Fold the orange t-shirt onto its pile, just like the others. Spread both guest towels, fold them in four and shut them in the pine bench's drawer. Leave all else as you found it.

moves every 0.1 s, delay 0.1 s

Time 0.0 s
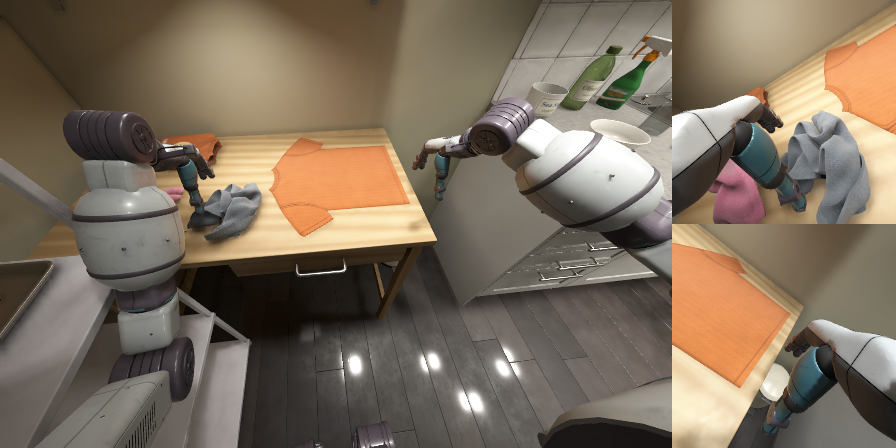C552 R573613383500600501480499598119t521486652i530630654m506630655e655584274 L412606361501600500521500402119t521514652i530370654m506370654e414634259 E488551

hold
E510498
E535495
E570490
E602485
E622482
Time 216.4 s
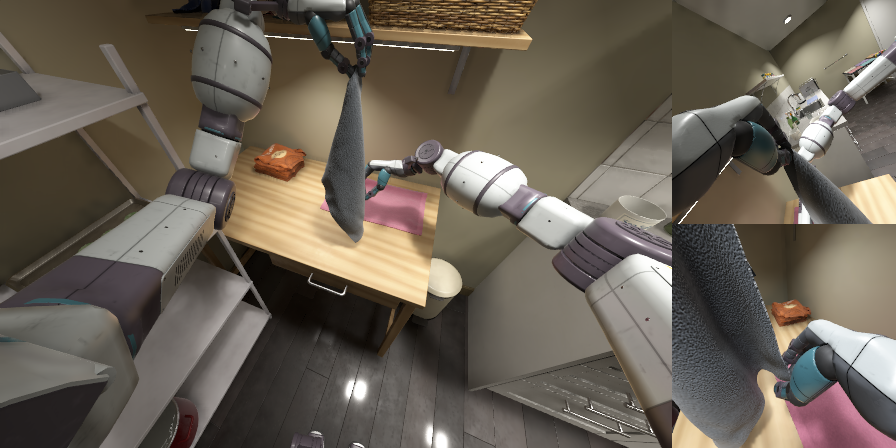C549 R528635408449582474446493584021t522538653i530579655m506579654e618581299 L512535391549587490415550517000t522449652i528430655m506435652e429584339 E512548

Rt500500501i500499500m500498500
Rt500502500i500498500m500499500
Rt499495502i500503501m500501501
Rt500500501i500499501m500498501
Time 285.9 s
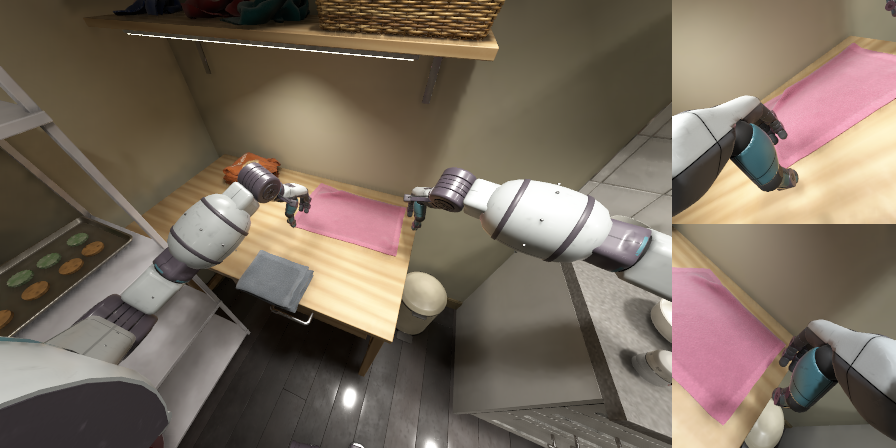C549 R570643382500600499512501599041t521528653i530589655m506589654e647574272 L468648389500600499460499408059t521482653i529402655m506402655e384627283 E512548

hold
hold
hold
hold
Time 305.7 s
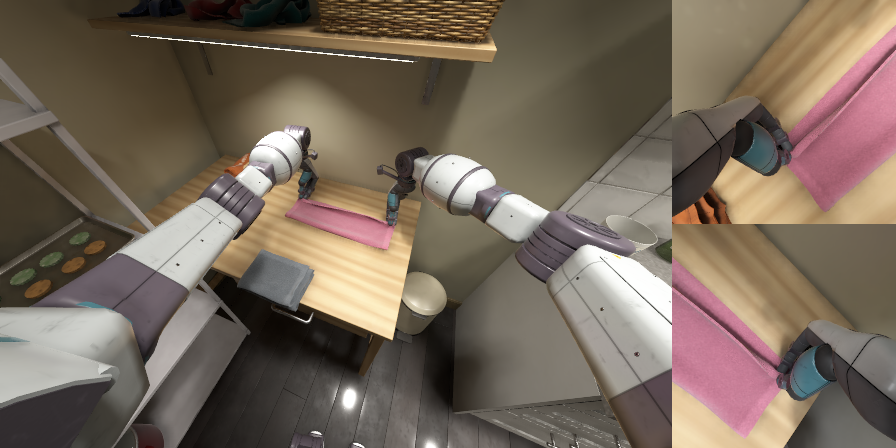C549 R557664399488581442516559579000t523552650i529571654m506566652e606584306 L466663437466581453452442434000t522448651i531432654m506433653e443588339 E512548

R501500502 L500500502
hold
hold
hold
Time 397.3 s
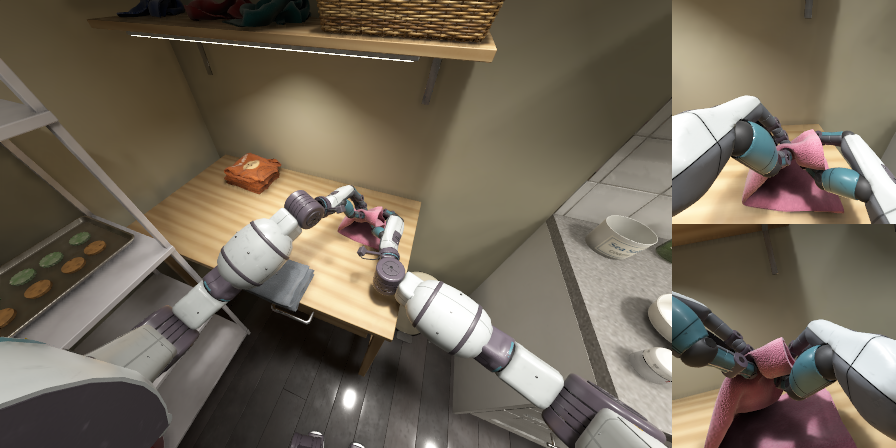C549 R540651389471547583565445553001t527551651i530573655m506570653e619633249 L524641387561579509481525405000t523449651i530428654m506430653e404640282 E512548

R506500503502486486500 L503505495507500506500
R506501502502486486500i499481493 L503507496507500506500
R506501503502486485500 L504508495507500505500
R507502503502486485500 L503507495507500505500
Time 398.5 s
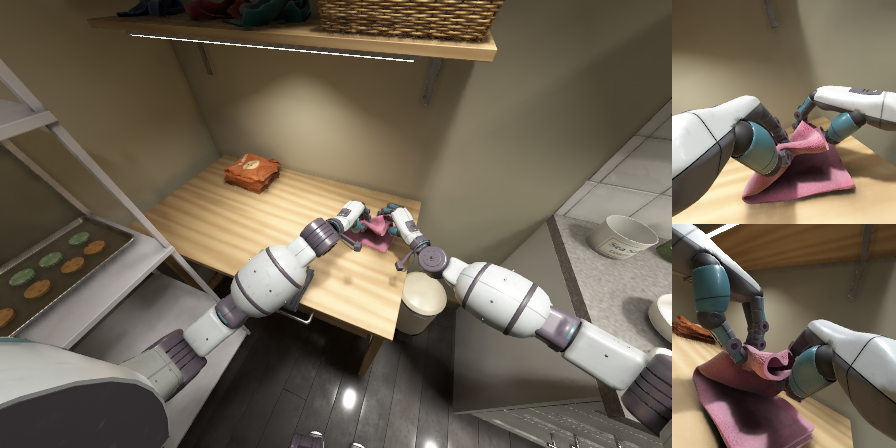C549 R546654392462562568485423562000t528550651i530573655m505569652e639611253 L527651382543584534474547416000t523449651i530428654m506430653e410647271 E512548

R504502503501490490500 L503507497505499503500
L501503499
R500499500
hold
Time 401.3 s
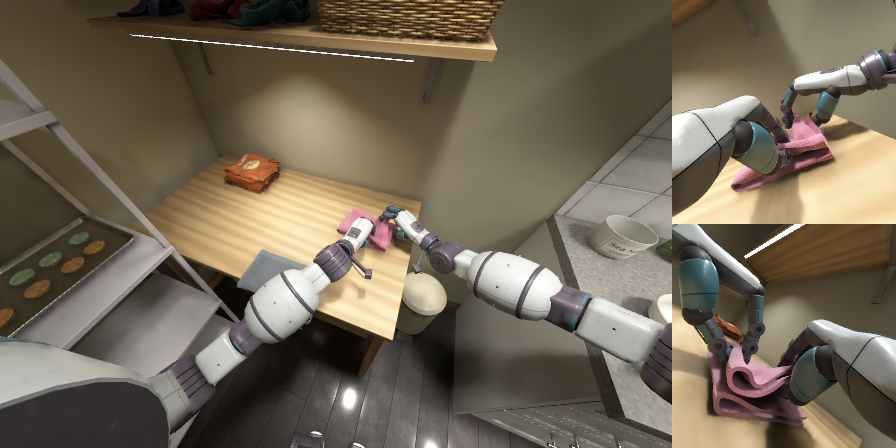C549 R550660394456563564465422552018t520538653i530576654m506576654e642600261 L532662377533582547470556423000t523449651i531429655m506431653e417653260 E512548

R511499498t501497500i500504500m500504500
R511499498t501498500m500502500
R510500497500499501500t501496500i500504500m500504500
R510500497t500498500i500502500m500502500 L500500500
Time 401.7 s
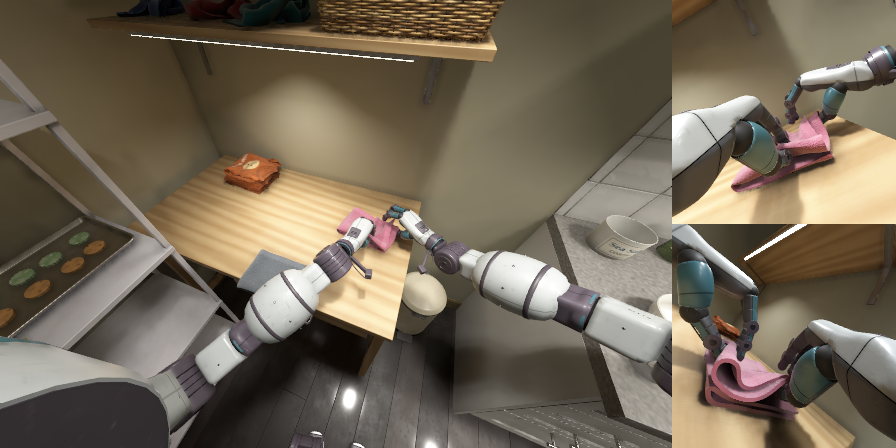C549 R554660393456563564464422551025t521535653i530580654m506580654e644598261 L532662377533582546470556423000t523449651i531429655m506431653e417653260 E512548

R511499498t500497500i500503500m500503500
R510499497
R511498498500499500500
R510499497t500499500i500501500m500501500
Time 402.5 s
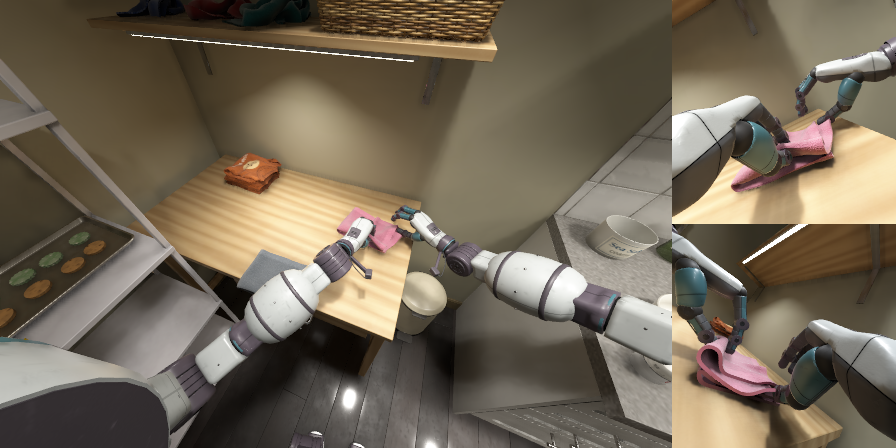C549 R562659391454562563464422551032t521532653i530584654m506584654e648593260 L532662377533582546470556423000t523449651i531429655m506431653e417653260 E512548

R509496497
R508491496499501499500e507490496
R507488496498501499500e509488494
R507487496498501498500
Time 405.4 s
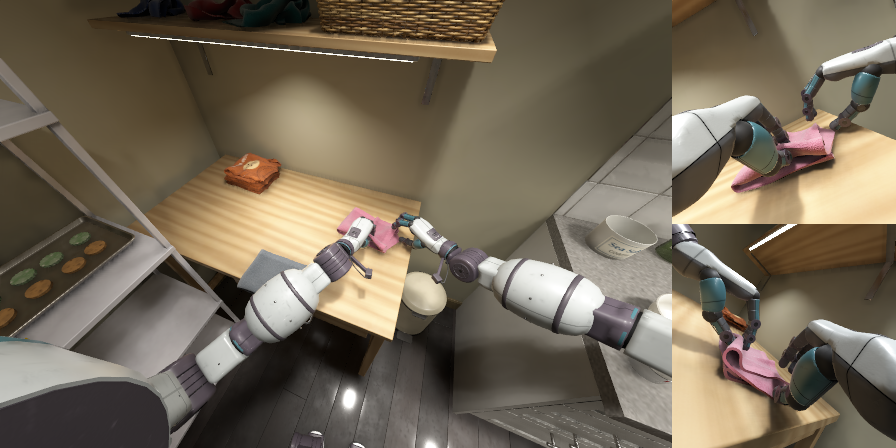C549 R562662383460571558460430559035t521531653i530586654m506585654e651593252 L532662377533582546470556423000t523449651i531429655m506431653e417653261 E512548

hold
R501502502t500497501
R501502504t500496501 L501500501500498500500
R501502506500499500500t500495501 L502500501
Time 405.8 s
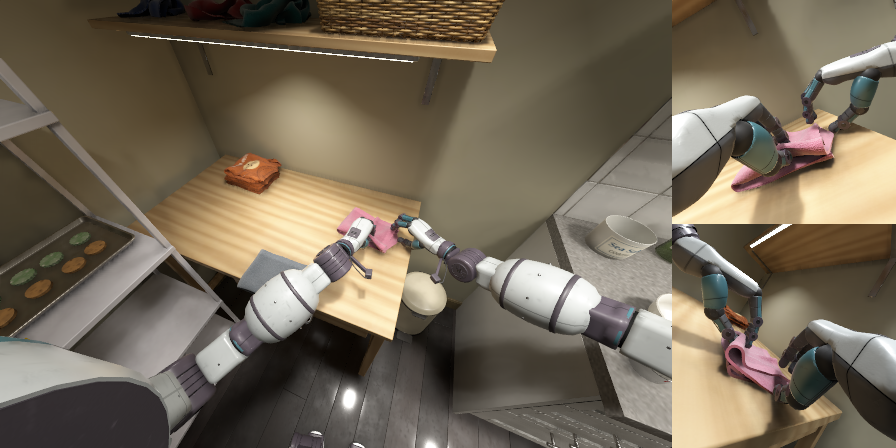C549 R562664383461572557460430560032t521533652i530586654m506585654e651594253 L532662377533582546470556423000t523449651i531429655m506431653e417653261 E512548

R502501507t500494501 L502500501500497500500
R502502507 L502500502500497500500
R501502506t499494501 L502500501500497500500
R501502506500499500500t498493501 L501500502
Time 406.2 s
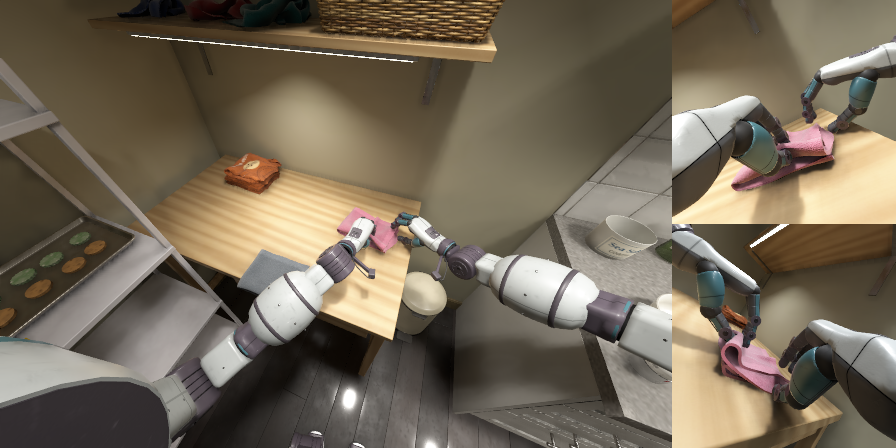C549 R562663385460572557459431559032t523533653i530586654m506585654e650592256 L532662378532582547472556422000t523449651i531429655m506431653e421655259 E512548

R502502507 L501500501500498500500
R502502507t497492501 L501500502500497500500
R502503507 L502500501500497500500
R502503506 L502500501500497500500
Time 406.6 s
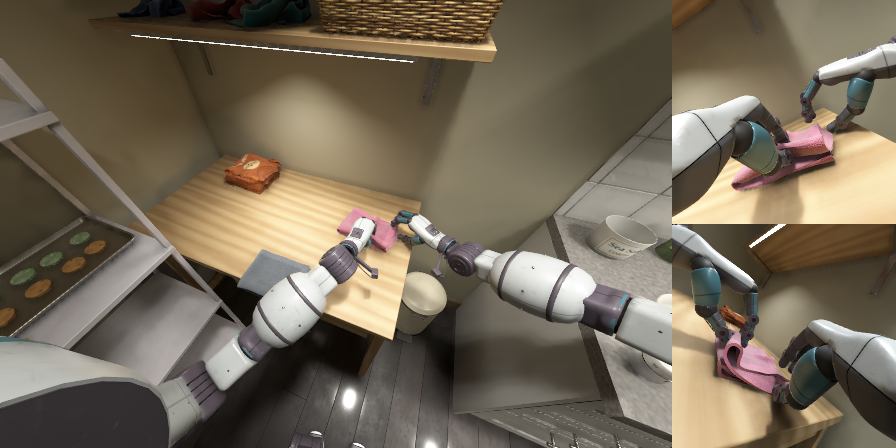C549 R563663388459572556459431559033t523532653i530586654m506585654e650590258 L533662378530582548475556421000t523449651i531429655m506431653e424656257 E512548

R502503506500499500500 L502500501500498500500
R502503506t496492502 L502501501500498500500
R502503507 L501501502500497500500
R501504506 L502501501500497500500
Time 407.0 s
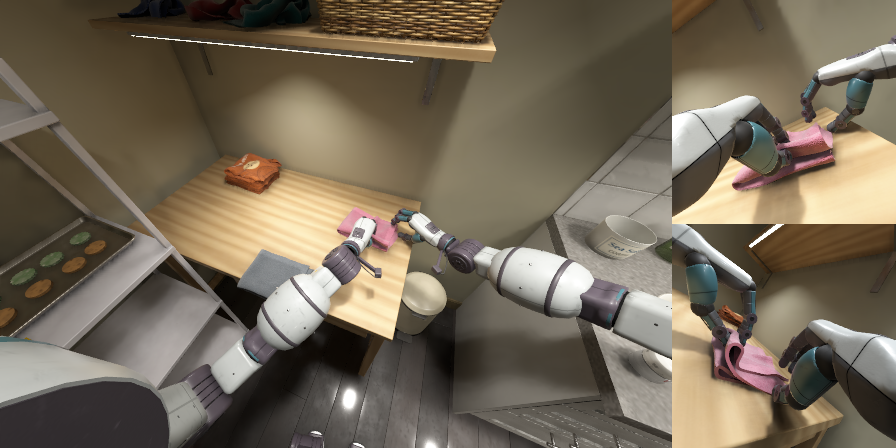C549 R563663390459572556458431559034t523531653i530586654m506585654e649589261 L533662379528582549478556420000t523449651i531429655m506431653e427657256 E512548

R502504506501499499500
R502501505t497491500 L501500501500499500500
R502499504 L500500502
R501496502500500500500
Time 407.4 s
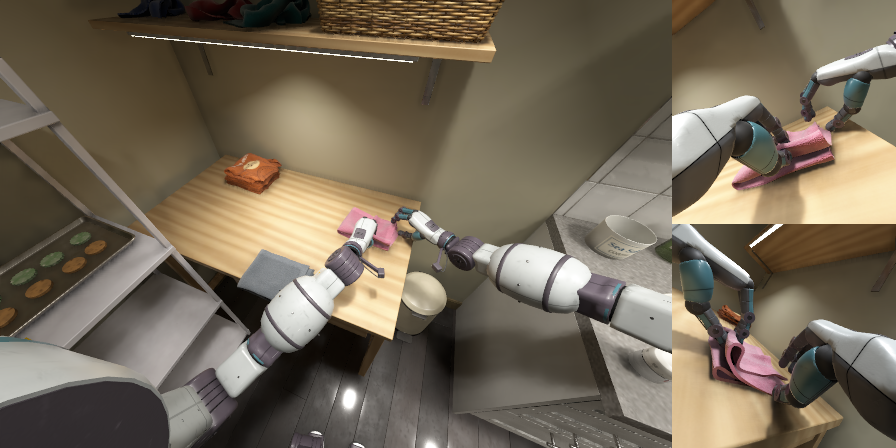C549 R564663392459572556457430558034t521531654i530586654m506585654e649588263 L534662379527582550480556419000t523449651i531429655m506431653e430658254 E512548

R502494500
R503491499500501500500
R505489498t499499500
R507488496500501500500t501504500
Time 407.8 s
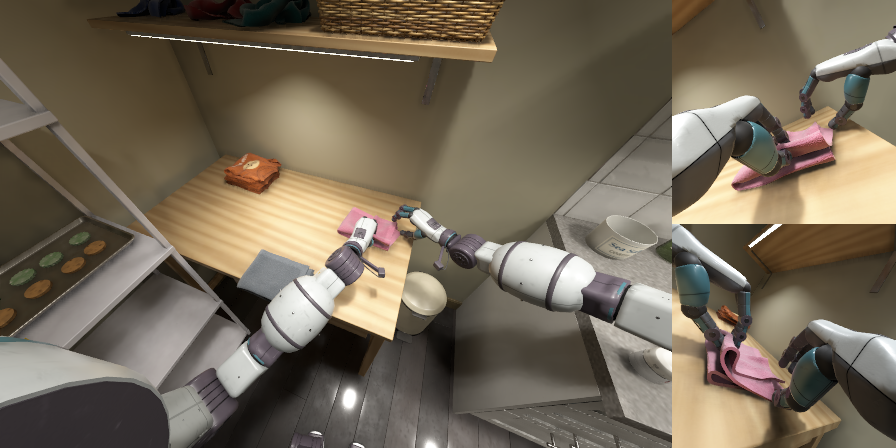C549 R564660392459572556458431558041t519524654i530586654m506585654e649587262 L534662379527582550481556419000t523449651i531429655m506431653e430658254 E512548

R509487495500502500500t502506499
R512486493t502506499
R512486493
R509489496501501500500t501502500
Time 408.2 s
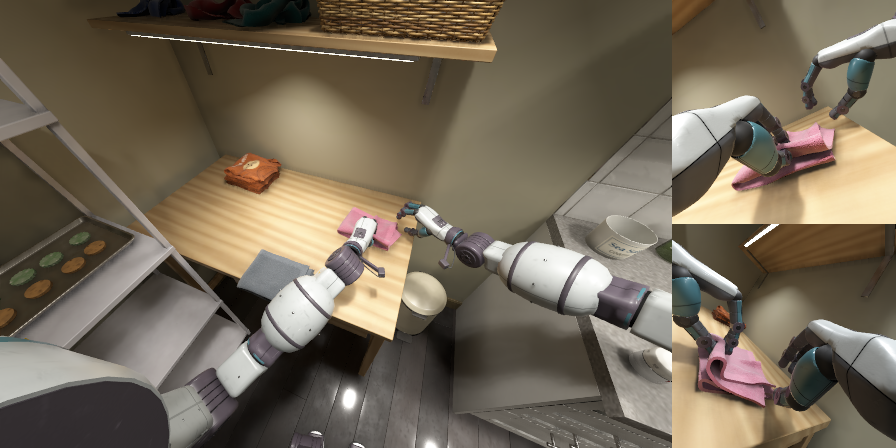C549 R568655390460572557459431560036t520529653i530586654m506585654e653585257 L534662379527582550481556419000t523449651i531429655m506431653e430658254 E512548

Re503497498
hold
hold
hold
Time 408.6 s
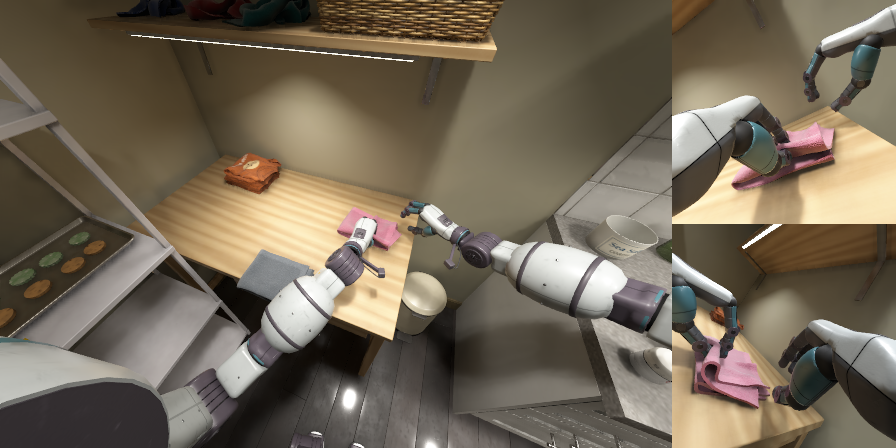C549 R570652389461572558459430559035t521530653i530586654m506585654e654583256 L534662378527582550480556419000t523449651i531429655m506431653e430658254 E512548

R501501499
R500501500499501500500 L500500501t501480492i498518493
R499501501497502499500 L501499504t500489497i498511496m500503499
R497502502495503498500 L502498506t499503501i499501499m500497501
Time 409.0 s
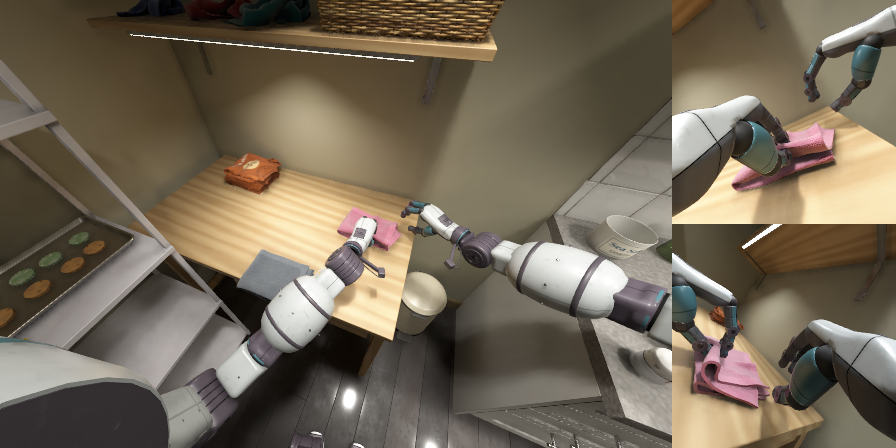C549 R570652389461572558460431560034t521531653i530586654m506585654e654583255 L534662379527582550480556419000t523449651i531429655m506431653e430658254 E512548

R497502503494504498500 L502498505t499509502i500497500m500494501
R494501502495503498500 L501497503t499509502i500498500
R492500502496502498500e484546480 L501497502t499512501i500494500m500494500
R497500501496503498500e479553476 L501497501t500503500i500499500m500499500
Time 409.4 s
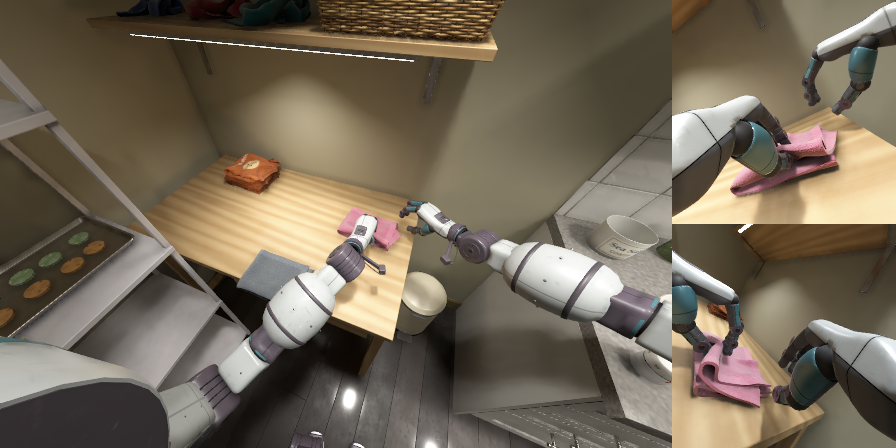C549 R569653389465577554461436566034t521531653i530586654m506585654e653591251 L534661380527582550480556419007t522455653i530427655m506427654e431658256 E512548

R501503501496504498500e477550477 L500498501t500503500i500497500m500498500
R503503501495504498500t500499500m500501500e477543483 L500498500t500499500i500499500
R500501503495504498500 L500496499t500504500i500496500m500495500
R499502503495504497500 L499497497t500501500i500499500m500499500
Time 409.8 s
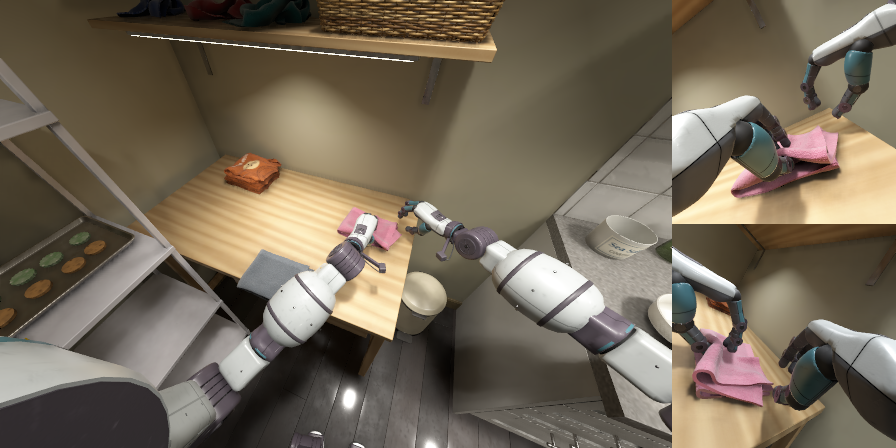C549 R568654390470581550462442572035t521531653i530586654m506585654e644610244 L535660381527582550480556419018t521461653i530423655m506423654e431657257 E512548

R497503502495504497500 L498498494t500503500i500497500m500497500
R497501502495504497500 L497498492t500501500i500499500m500499500
R497502502495504498500 L497498490t500504500i500496500m500496500
R497501503495504498500 L496497489t500501500i500499500m500499500e494501494
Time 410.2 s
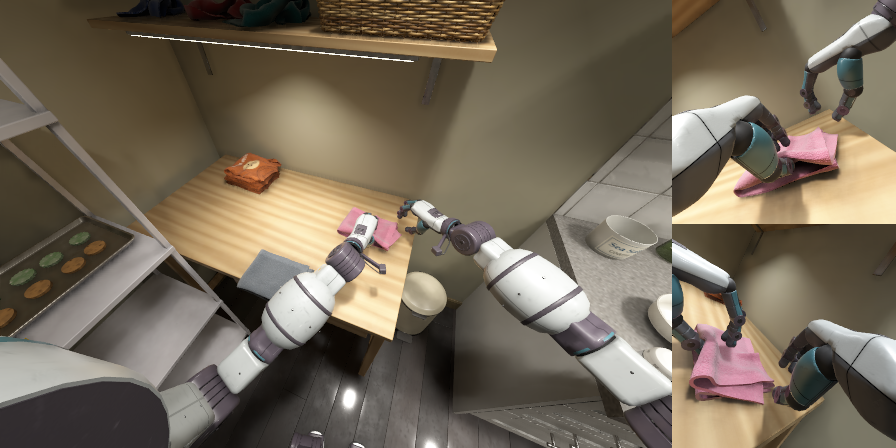C549 R568655391475586545464448578036t521530653i530586654m506586655e638618243 L534659379527582550481556419023t521464653i530420655m506421654e430658255 E512548

R497503502495504497500 L496498489t500503500i500497500m500497500e494501494
R497502503495504497500 L497498490t500504500i500496500m500495500e494500494
R497501503495504497500 L498495491499502501500
R498501503494504498500 L497495492498504503500t501500500i500499500m501500500
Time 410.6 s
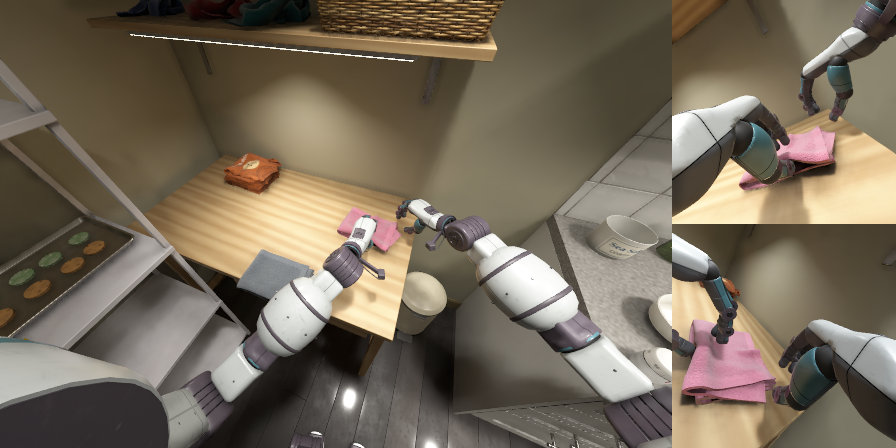C549 R567656391481590539467456584036t521530653i530586654m506586655e634622244 L532658375527582550481556419030t521467653i530417655m506416654e428658252 E512548

R497503502494504498500 L495496493497505504500t501502500i500498500m500499500
R498503503495504497500 L493494494497506504500
R498502502495504497500 L492492495497506504500t500502500
R497502502494504497500 L491492495496506504500
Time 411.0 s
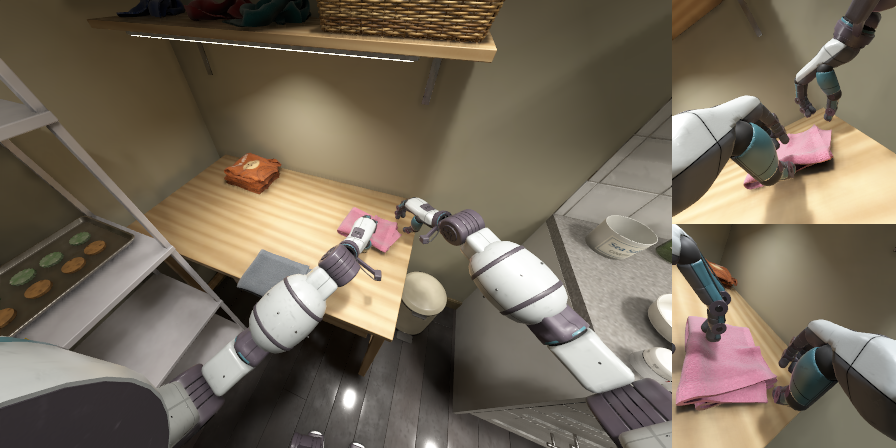C549 R566657392486593533471464588036t521530653i530586654m506586655e630624247 L531656372526585546473552419035t522470653i530414655m506414654e421656257 E512548

R497501502494504497500 L490492495496506504500t500501500m500499500
R498502503495504497500 L489491496497506504500
R498503502495503498500 L488491496497506504500
R497502502494503498500 L487490497497506503500t500501500i500499500
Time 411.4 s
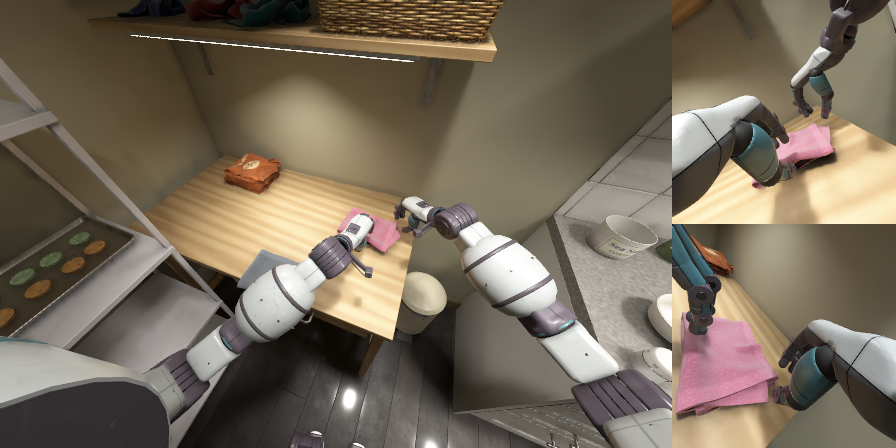C549 R566658393491596527475472592036t521530653i530586654m506586655e627625251 L527653369524588540463547420037t521471653i530413655m506413654e412651263 E512548

R498501503494504497500 L486489497496506503500
R497502503495504497500 L486489498496506504500
R498502502496503498500 L485487498497507504500
L484488498497507504500t500501500m500499500
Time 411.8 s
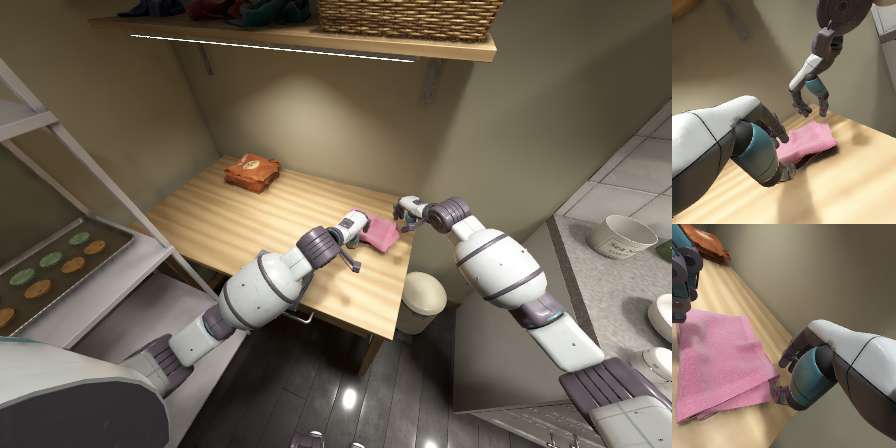C549 R565659394495598520479480596036t521530653i530586654m506586655e624625256 L521649368523591535455542421039t521471653i530412655m506413654e403645270 E512548

L483487498496506504500
R500500499 L484487498496505503500
L489491499497504502500
L495497500
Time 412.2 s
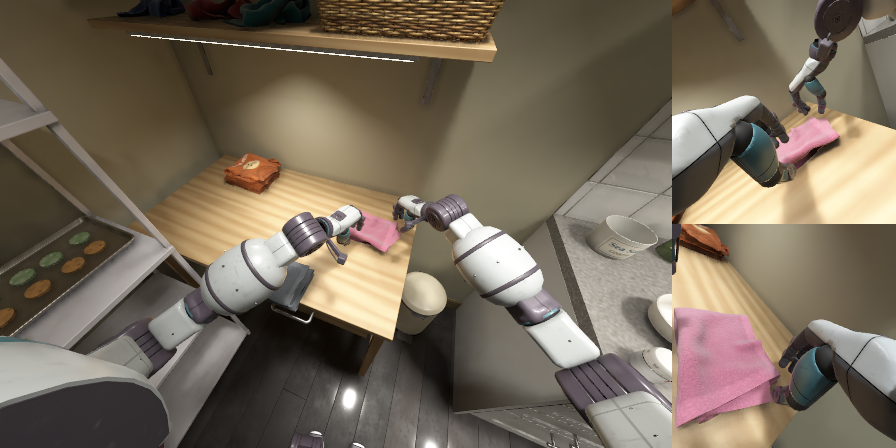C549 R565659394496598518480482596036t521530653i530586654m506586655e624625257 L515644366521593529446536424040t521472653i530412655m506412654e393637276 E512548

hold
hold
hold
R500506499500501500500i500501500
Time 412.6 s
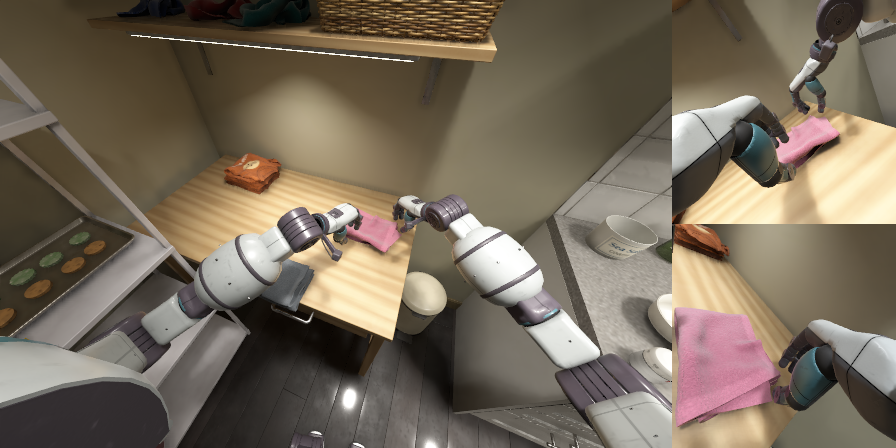C549 R565659394496598518480482596036t521530653i530586654m506586655e624625257 L513643366521594527444534424040t521472653i530412655m506412654e391635278 E512548

R499512498500502500500
R498515498500503500500 L500500500
R499512499500503500500
R499510499500503500500
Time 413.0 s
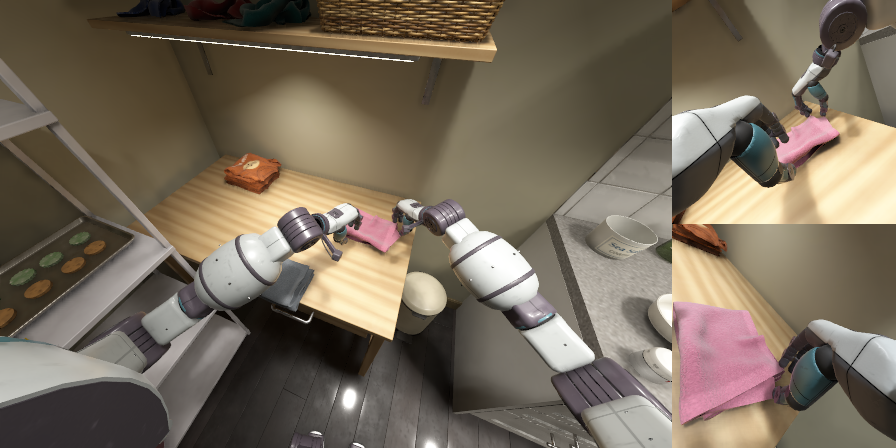C549 R564664393496598518482482597036t521530653i530587654m506586655e622627255 L513643366521594527444534424040t521472653i530412655m506412654e391635278 E512548

R499509498500503500500t500499500m500501500
R499506499500503500500
R499504499
R499504499500502500500
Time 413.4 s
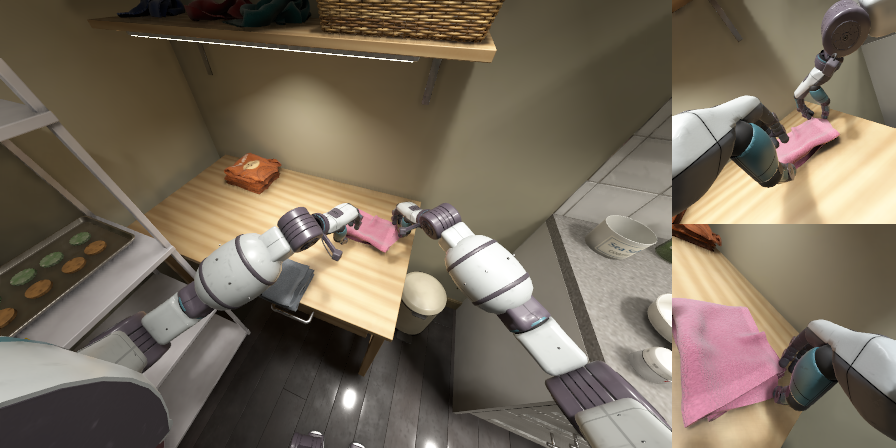C549 R564666393497598518487482597036t520530653i530587654m506587655e620629255 L513643367521594527444534424040t521472653i530412655m506412654e391635278 E512548

R500504500t501500501m500498500
R500504501500500500500t502500500m500499499
R500504502501498500500t502506499i499496499m500497499
Rt502513497i499491498m500495498
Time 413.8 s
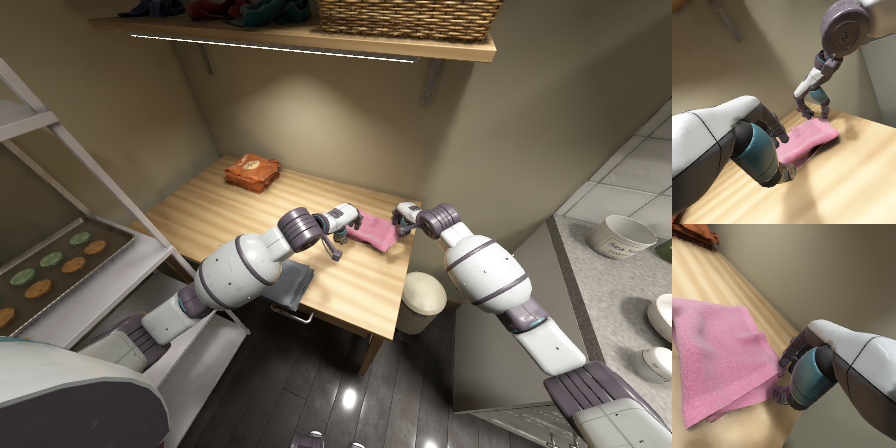C549 R564666393497598518487482598035t520531653i530587654m506586654e620630255 L513643366521594527444534424040t521472653i530412655m506412654e391635278 E512548

R500504502502498500500t502519495i500487497m500494498
R500502502502497500500t502520494i500487497m500493498
R500501502502497500500t502515496i500490498m500494499
R501500502502497500500m500495500
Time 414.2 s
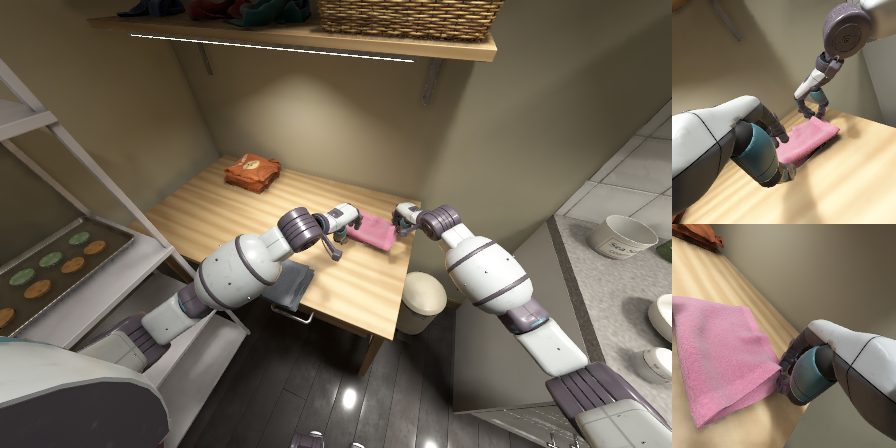C549 R564667393496598520484480597005t523551648i530574651m506579652e620629254 L513643366521594527444534424040t521472653i530412655m506412654e391635278 E512548

R501501502t501505499i500494499
R501500502502497500500t500503500m500497500
R500500502502497501500t500502500i500495499m500498500
R501500502502496501500t500501501i500496500m500499501
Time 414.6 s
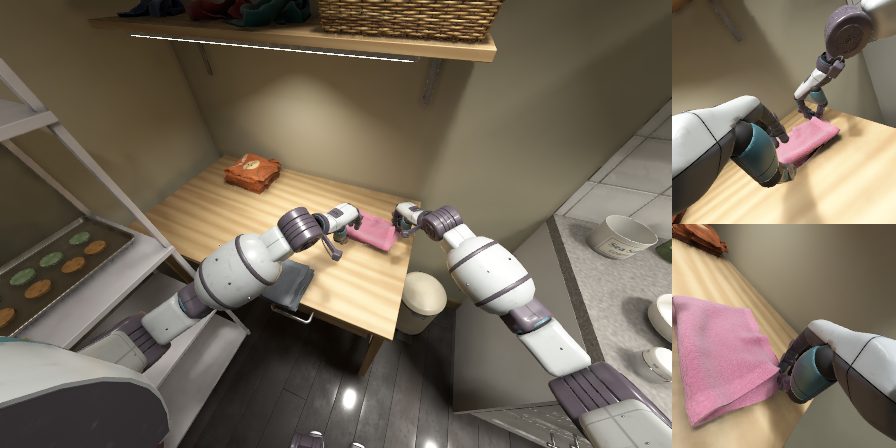C549 R564667394496597522480477595002t523552649i530573652m506574652e621629254 L513643366521594527444534424040t521472653i530412655m506412654e391635278 E512548

R501501502502496501500t500500501i500497500
R501501503502496501500t500500501
R500501502502496501500m500499500
R500500502502496501500
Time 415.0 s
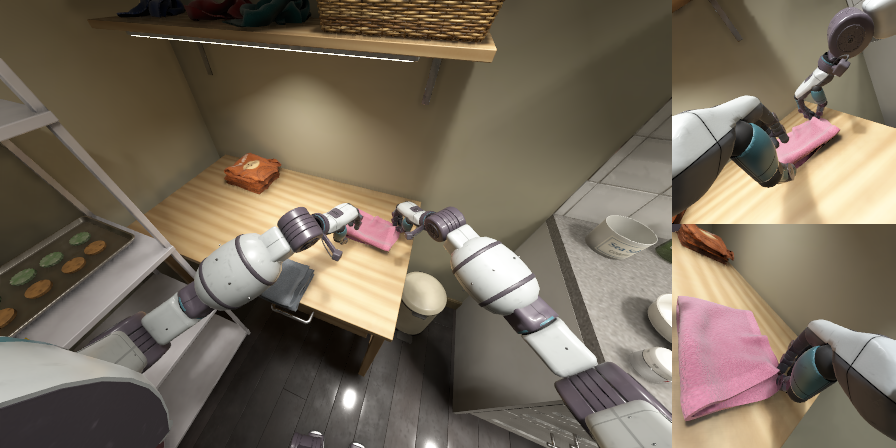C549 R565667395493597525475474593002t523550650i530572653m506574653e623627254 L513643366521594527444534424040t521472653i530412655m506412654e391635278 E512548

R501501502502495500500t499500500
R501501501502497500500t500499501i500499501m500500501
Rt500498501
R499500500t500497501i500501501
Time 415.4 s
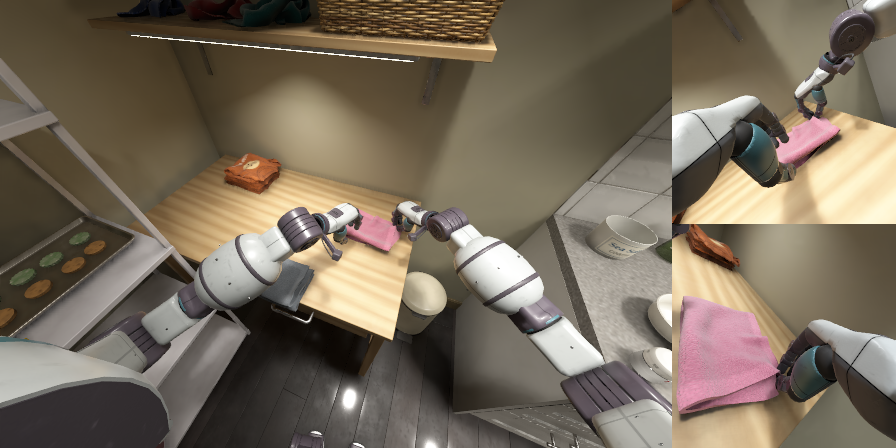C549 R565667396492596527471472591003t522549651i530572653m506573653e625626254 L513643366521594527444534424040t521472653i530412655m506412654e391635278 E512548

R499497500t499494501i500503500m500502500
R500495500t499492502i500505501m500503501 L500500500
R500492500
R500489500t500495501i500503501m500503501
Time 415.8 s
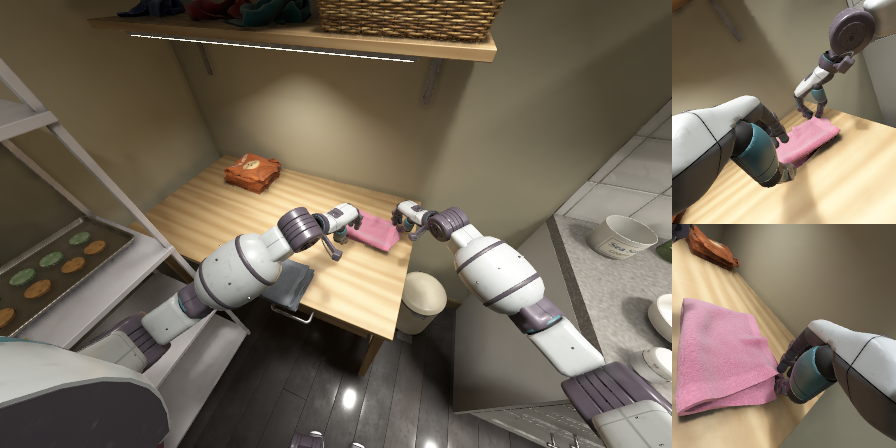C549 R565665396492596527471472591013t521542653i530575654m506575654e625626253 L513643366521594527444534424040t521472653i530412655m506412654e391635278 E512548

R499486500t500498500i500501500m500501500
R500484500t500498500i500502500m500502500
R500483500i500501500
R501488500
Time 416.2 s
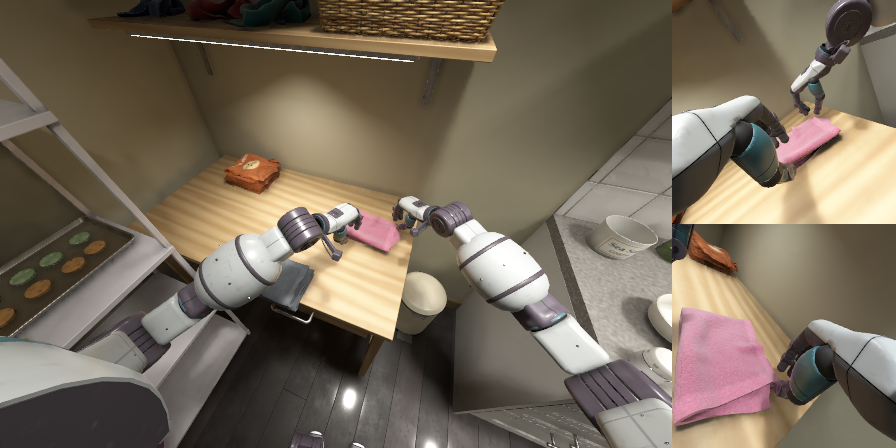C549 R564660396491596527471472591017t521539653i530577655m506577655e626624254 L513643366521594527444534424040t521472653i530412655m506412654e391635278 E512548

hold
hold
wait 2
R497498501499502500500t500499500i500501500m500501500 L495499500502499500500
R494496501498504500500 L489499501503498499500
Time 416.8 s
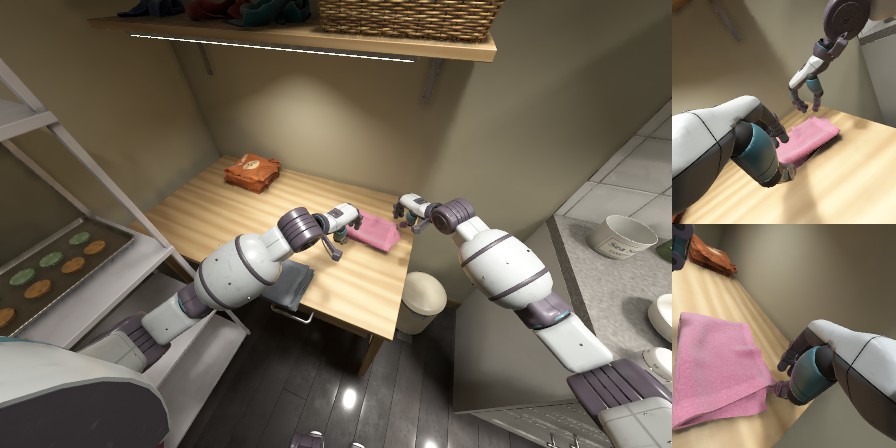C549 R565657396491596527471472591019t521538653i530578655m506578655e627623255 L513643366521594527444534424040t521472653i530412655m506412654e391635278 E512548

R491495501497505500500t500498500i500502500m500502500 L486499501503498498500
R491495501497506499500i500501500m500501500 L486499500503498498500e486497490
R491496502497506499500t500497500i500502500m500502500 L486499501503498498500
R491496502497506499500t500499500i500501500m500501500 L486499501503498499500
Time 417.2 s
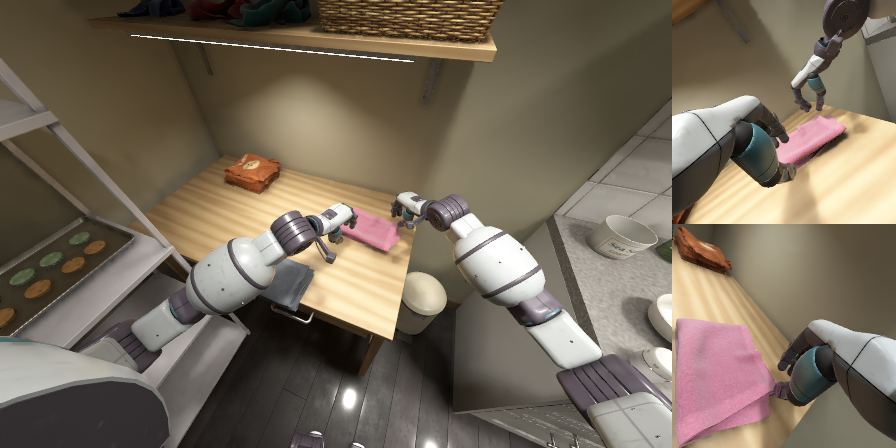C549 R562656396493597525476474594022t521537653i530579655m506579655e624625257 L509642367522593531446538424040t521472653i530412655m506412654e387635274 E512548

R490497502498506499500t500498500i500503500m500502500 L487498501503498499500
R490498502498507499500i500501500m500501500 L487498501503497498500
R488500501497508499500t500497500i500503500m500503500 L486499501503497498500
R487499502496510500500t501499500i500501500m500501500 L487499501503498498500
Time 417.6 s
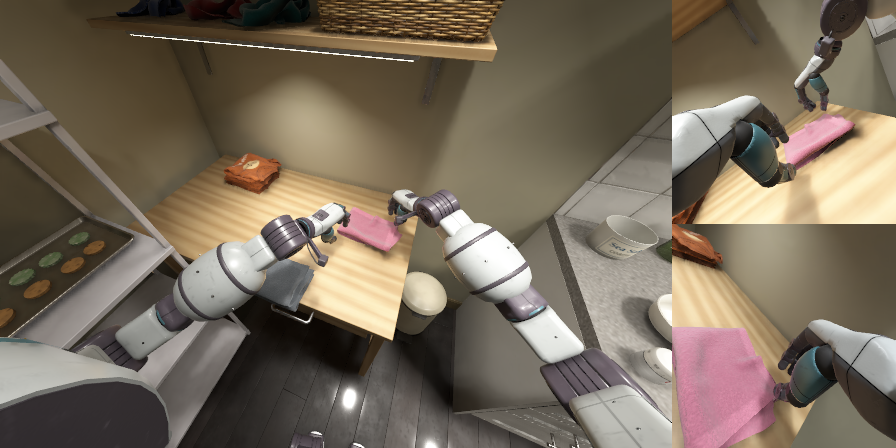C549 R558654397496598521485478597026t521535653i530582655m506581655e618627260 L503641367523591536450542424040t521472653i530412655m506412654e383634269 E512548

R485500502496511500500t501497500i500503500m500503500 L487499501503498498500
R484501503497512500500t500499500i500501500m500501500 L486499501503498498500
R482501503497511500500t500497500i500503500m500503500 L486499500503498499500
R481501502497511500500t500499500i500501500m500501500 L487498501504498499500
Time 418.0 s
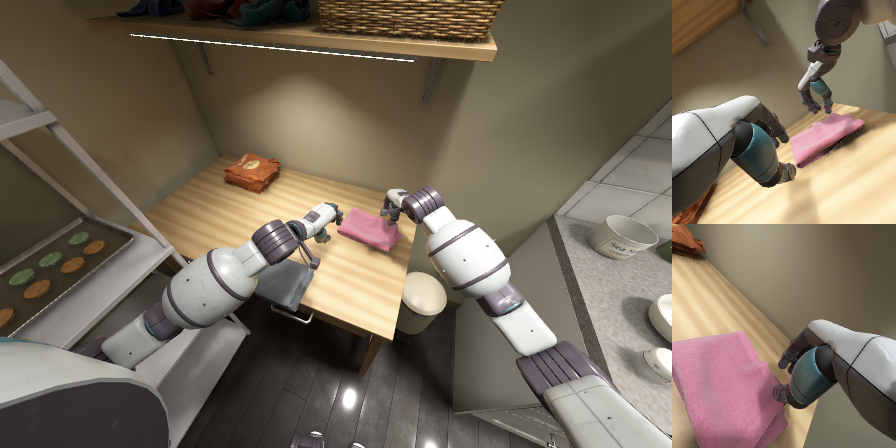C549 R553654397498599517500483599031t521532653i530584655m506584655e610631264 L498640368524588540454547425040t521472653i530412655m506412654e379633264 E512548

R481501502496511500500t500496500i500503500m500503500 L487499501504497498500
R480502503496512500500t500499500i500501500m500501500e475503515 L487499501503497498500
R480501503497512500500t500496500i500504500m500504500 L487499501503498498500
R481501503497511500500t500499500i500501500m500501500 L487498501503498498500
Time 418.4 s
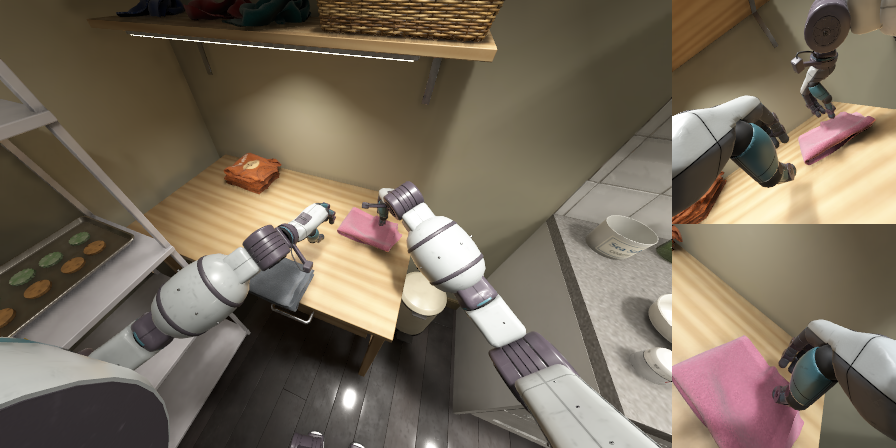C549 R545655398499599512516488598036t521530653i530586655m506586655e600633269 L492640368524586545458551425040t521472653i530412655m506412654e377634258 E512548

R482502502496511500500t500496500i500503500m500504500 L486500501503498498500
R484501503496511500500t500499500i500501500m500501500 L487499501503497498500
R485502503496511500500t500496500i500503500m500503500 L487499501503497499500
R487503502497511500500t500499500i500501500m500500499 L487499500503498499500
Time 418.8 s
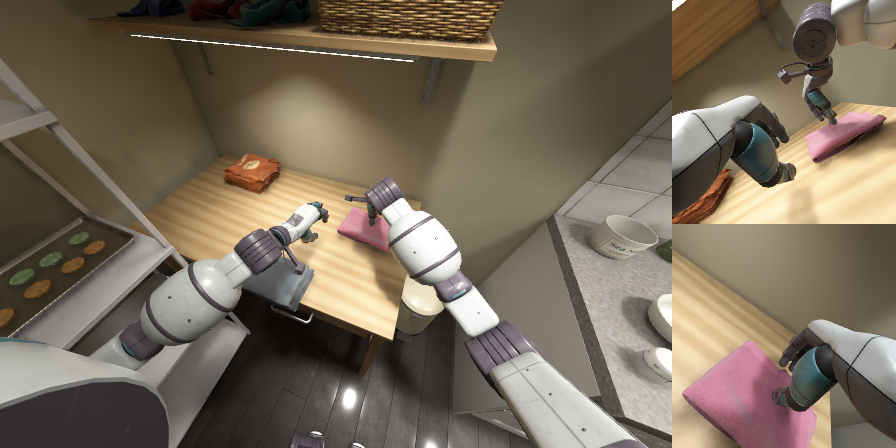C549 R539655399500600508529493595041t521527653i530589655m506589655e589634275 L488639369525583549461555427040t521472653i530412655m506412654e375633252 E512548

R490502501497512500500t500496500i500503500m500503500 L486498501503498498500
R492502501497511500500 L486499501503498498500
R494503501497507500500i500502500 L487499501504497498500e497501486
R496505501498503500500 L487499501e498501486
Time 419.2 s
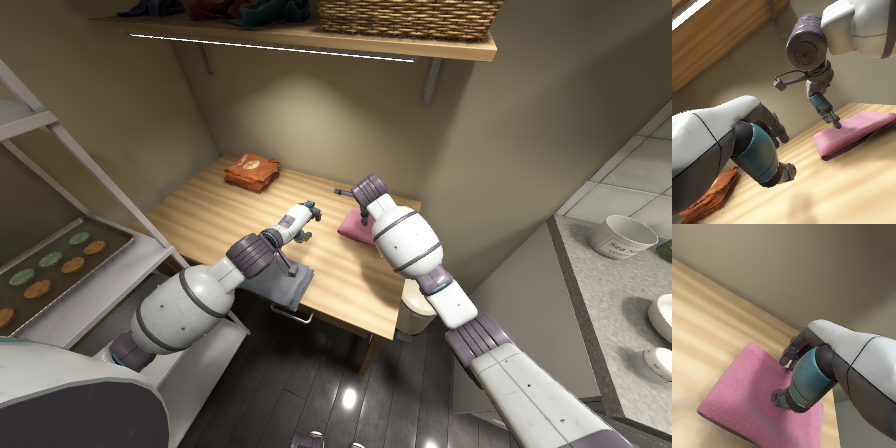C549 R534657399500600503546498589048t521524653i530592655m506592655e580634279 L481638369526580554465560428040t521472653i530412655m506412654e373633246 E512548

R498507501499502500500 L487499501503498499500e500502485
R498507501 L488498501503498498500e500502486
R497510500500501500500 L492501500502498499500e500502490
R497510500500501500500 Le501501496
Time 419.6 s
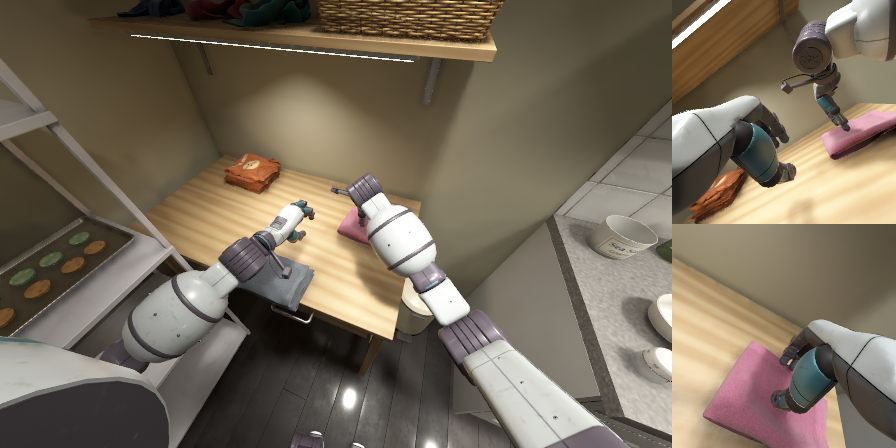C549 R532659400500600501550500587049t521523653i530593655m506593655e577634280 L476638370526577558468563429040t521472653i530412655m506412654e372634241 E512548

R498509501500501500500
R499511500499501500500
R500509499
hold
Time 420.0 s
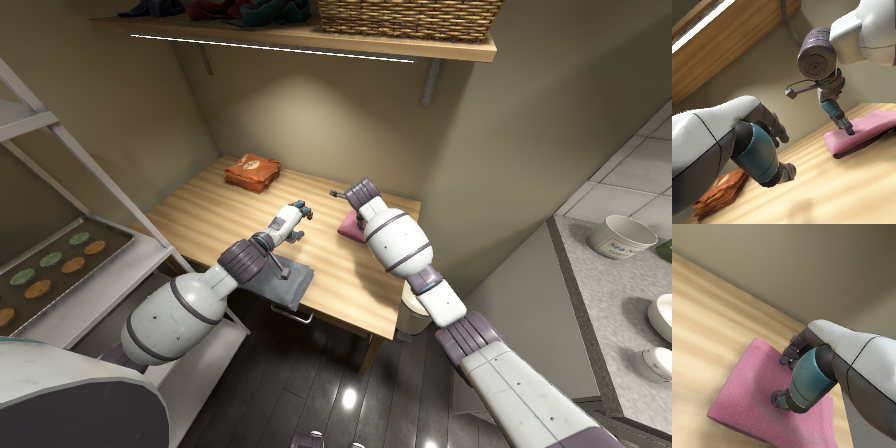C549 R531663400500600500551500586049t521523653i530593655m506593655e576635279 L475638370526577559469564430040t521472653i530412655m506412654e373634240 E512548

R500501499
R499501497t501500500
R499501494500499500500
R498501491i499500499
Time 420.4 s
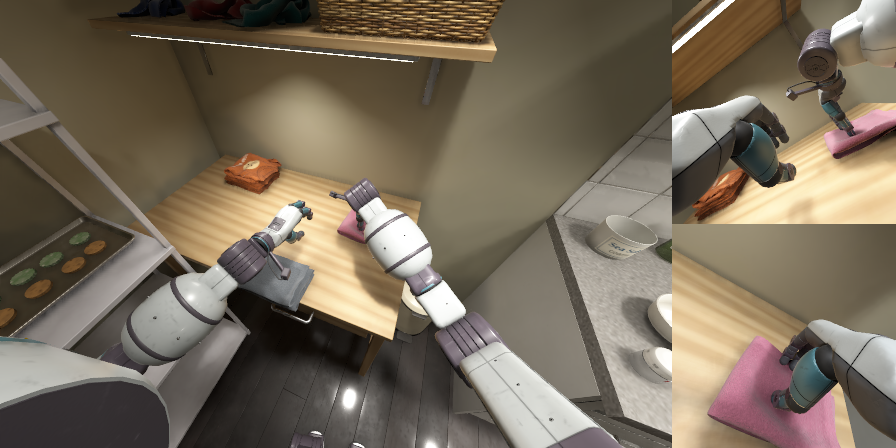C549 R531664399500600500551500586050t521523653i530593655m506593655e576636279 L475638370525577559469564430040t521472653i530412655m506412654e373634240 E512548

R498501488500498500500m500500499
R497501486t500499500
R497501484500498500500e508505490
R496501482499497500500e509505489
